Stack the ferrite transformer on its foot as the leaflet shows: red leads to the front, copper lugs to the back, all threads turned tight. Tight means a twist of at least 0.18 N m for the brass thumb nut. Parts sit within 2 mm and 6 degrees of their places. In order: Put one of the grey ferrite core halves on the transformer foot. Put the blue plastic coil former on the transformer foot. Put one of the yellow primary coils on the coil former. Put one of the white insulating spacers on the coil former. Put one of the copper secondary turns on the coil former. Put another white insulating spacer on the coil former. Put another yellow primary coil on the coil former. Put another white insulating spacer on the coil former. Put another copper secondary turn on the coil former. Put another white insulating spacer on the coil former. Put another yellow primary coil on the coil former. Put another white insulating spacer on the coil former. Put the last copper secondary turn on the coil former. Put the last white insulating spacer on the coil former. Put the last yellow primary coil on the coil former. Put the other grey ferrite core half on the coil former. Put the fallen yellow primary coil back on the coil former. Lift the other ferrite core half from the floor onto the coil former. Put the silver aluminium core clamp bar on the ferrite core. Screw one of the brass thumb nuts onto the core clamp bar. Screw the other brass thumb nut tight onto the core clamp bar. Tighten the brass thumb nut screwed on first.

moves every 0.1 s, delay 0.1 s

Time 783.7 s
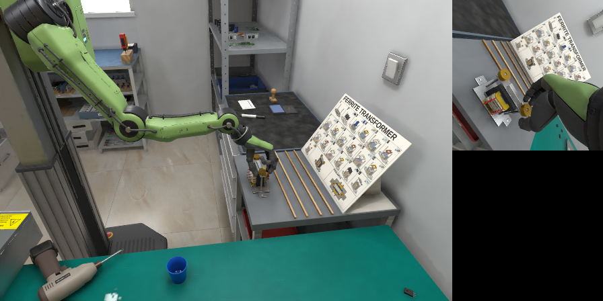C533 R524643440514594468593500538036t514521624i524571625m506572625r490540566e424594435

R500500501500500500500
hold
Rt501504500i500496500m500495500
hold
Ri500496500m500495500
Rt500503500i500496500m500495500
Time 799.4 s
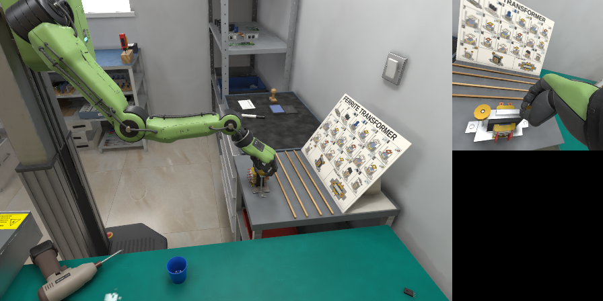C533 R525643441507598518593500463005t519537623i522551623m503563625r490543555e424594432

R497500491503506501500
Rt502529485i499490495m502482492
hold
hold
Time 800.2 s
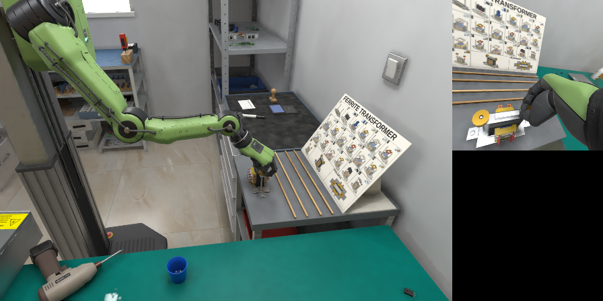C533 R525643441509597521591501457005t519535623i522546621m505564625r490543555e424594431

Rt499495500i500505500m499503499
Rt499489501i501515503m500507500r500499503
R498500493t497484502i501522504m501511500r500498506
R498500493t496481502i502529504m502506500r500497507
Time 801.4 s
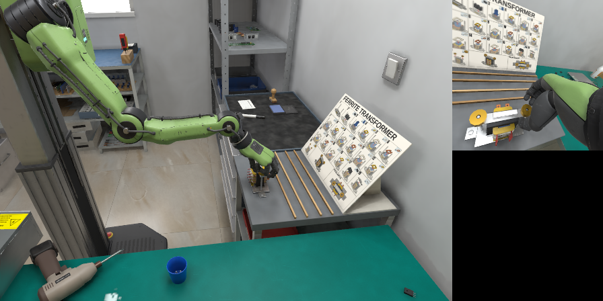C533 R524642440509597522590501457036t515522624i524573626m506572625r490540566e424594431

R500501498498498500500
R500500500495494501500
R499499502491488501500
R500499503488483501500
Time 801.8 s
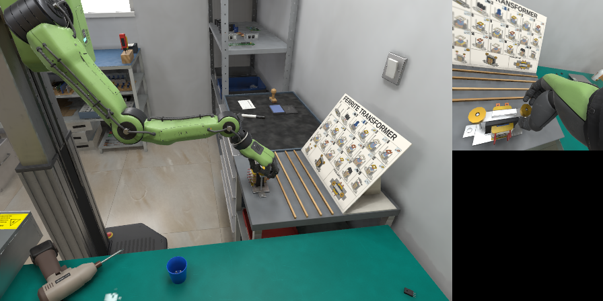C533 R524643439507598518593500463035t515522624i524572626m506572625r490540566e425594431

R501500503487482501500
R501500502488483502500
R501499502490486501500
R501499502493490501500
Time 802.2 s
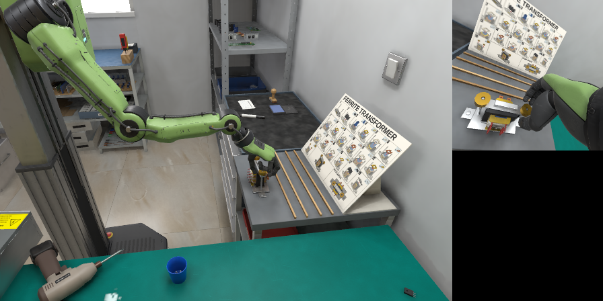C533 R525643440502600500599498488035t515522624i524572626m506572625r490540566e426593433

R500500502496494500500
hold
R500500500500500500500
hold
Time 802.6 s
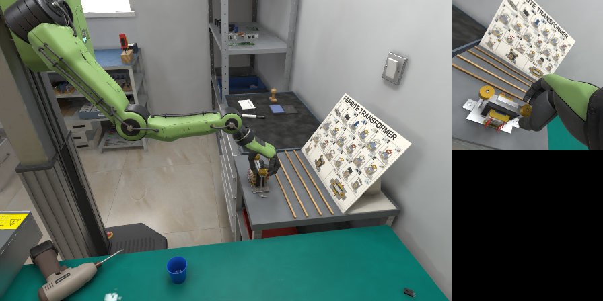C533 R525643440502600495600497496035t515522624i524572626m506572625r490540566e426593433

hold
R499488500t500497500i500503500m500502500
R498475500
R490467499499501500500
R479466497
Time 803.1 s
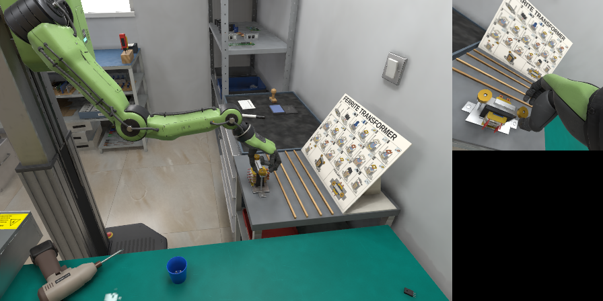C533 R524636440503600495600497495040t515520624i524574626m506574625r490540566e425593432

R469473496499501500500
R465482496499501500500
R470489497
R480493498499500501500
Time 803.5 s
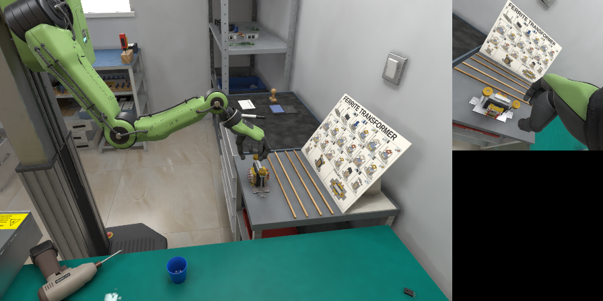C533 R511625438503600493600496493040t514519624i524575626m506574625r490540566e415599428

R490497499
hold
R500500501500500500500
hold
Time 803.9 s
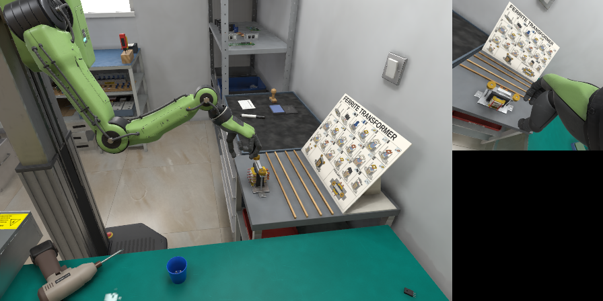C533 R507624438502600492600497493040t514519624i524575626m506574625r490540566e413599427

hold
hold
hold
hold
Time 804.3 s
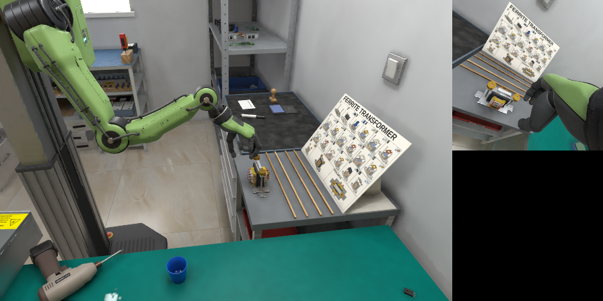C533 R507624438503600493600497494040t514519624i524575626m506574625r490540566e413599427

hold
R500500500
hold
hold
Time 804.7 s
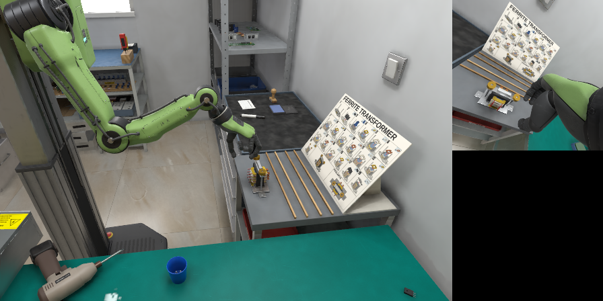C533 R507624438503600493600497494040t514519624i524575626m506574625r490540566e413599427

done
